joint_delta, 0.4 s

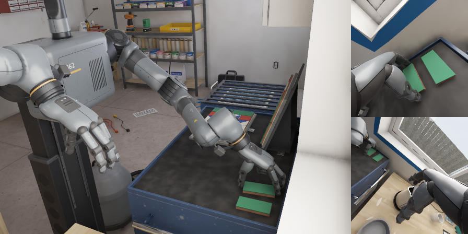R joints 55 138 -56 130 -67 42 -165, 418 -332 272, 0 0 -100, 100 0 0, 96, tips 17 -13 122, 29 106 123, 6 107 125, -18 107 121. L joints 51 14 -51 66 15 -70 63, 704 14 17, 1 1 -100, -99 -11 -1, 88, tips 17 4 123, 29 -101 125, 6 -100 124, -13 -40 66. Torso joints 781. Base. Camera 844 -728 597, -43 80 -42, 89 45 -7

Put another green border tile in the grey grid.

R501502499502501500500500t500500500 L499514516539506472492484t500490502i500506502m500507501r500500495 B500500500
